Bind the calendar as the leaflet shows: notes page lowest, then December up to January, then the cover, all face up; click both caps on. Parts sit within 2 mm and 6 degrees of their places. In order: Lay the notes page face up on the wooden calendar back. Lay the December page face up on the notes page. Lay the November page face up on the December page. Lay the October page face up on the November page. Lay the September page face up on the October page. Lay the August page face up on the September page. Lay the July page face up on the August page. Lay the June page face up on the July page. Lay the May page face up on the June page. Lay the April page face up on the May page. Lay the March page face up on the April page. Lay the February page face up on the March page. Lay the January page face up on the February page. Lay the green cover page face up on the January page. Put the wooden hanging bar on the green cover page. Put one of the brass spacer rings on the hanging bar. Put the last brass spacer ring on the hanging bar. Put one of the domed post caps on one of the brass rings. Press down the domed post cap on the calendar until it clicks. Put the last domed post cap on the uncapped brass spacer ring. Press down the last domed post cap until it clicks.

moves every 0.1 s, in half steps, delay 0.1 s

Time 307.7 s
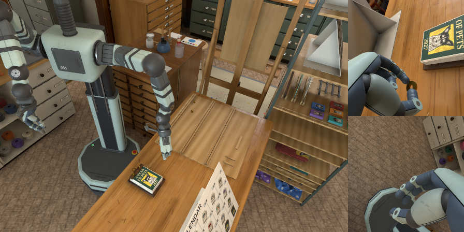C545 R355696418551586492415552513015t512525605i520552605m506552605r492534555e338585461 L495737411500600500476500597006t515475591i515450592m506463553r491464548e483621441

L470500494500462500500
L470500494500462500500
L470500494500462500500
L471500492500462500500
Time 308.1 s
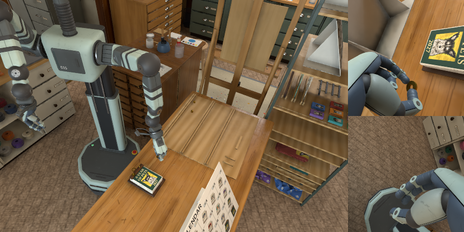C545 R355696418551586492415552513015t512525605i520552605m506552605r492534555e338585461 L489737409500600500450500586006t515475591i515450592m506463553r491464548e479619437

L471500492500462500500
L472502495500462500500
L472500495501462498500
L473500493501460498500
